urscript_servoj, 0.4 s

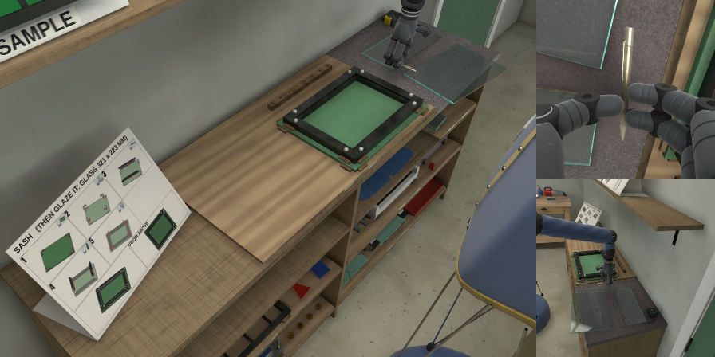R joints 89 79 -107 87 -71 5 13, 625 -749 59, 1 8 -100, 9 99 8, 2, tips 0 -14 159, 15 11 161, -15 11 160. Torso joints 808. Base. Camera 163 823 1124, 37 -58 -73, -84 -54 0
servoj([1.5565, 1.3858, -1.8634, 1.5207, -1.2362, 0.0857, 0.2249])
rq_move(252)
set_thumb([0.000, -0.014, 0.159])
set_index([0.015, 0.011, 0.161])
set_middle([-0.015, 0.011, 0.160])
set_torso([0.808])
set_base([0.000, 0.000, 0.0000])

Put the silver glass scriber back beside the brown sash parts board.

servoj([1.5405, 1.3608, -1.9250, 1.5246, -1.1460, 0.0980, 0.3821])
rq_move(255)
set_thumb([0.000, -0.006, 0.154])
set_index([0.015, 0.003, 0.157])
set_middle([-0.015, 0.006, 0.157])
set_torso([0.805])
